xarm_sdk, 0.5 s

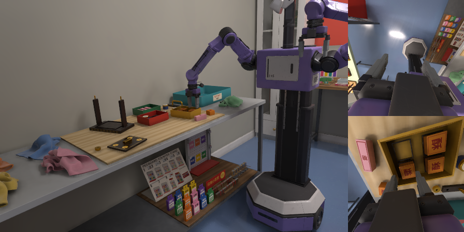R 409 -483 81, 0 0 -100, 10 -99 1, 51. L 350 239 409, 0 0 -100, 0 -100 0, 94. Base. Camera 1661 660 510, -65 -70 -28, -72 69 -8
right.set_servo_cartesian([409.3, -482.8, 80.7, 179.7, -0.1, 5.8])
right.set_gripper_position(461)
left.set_servo_cartesian([350.4, 239.3, 409.2, -179.9, 0.0, 0.0])
left.set_gripper_position(850)
base.move(0.0, 0.0, 0.0)

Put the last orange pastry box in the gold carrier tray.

right.set_servo_cartesian([343.7, -403.2, 95.8, 180.2, 0.4, -11.9])
right.set_gripper_position(596)
left.set_servo_cartesian([350.2, 239.9, 409.3, -180.0, 0.0, 0.0])
base.move(-0.1, 0.0, 0.0)
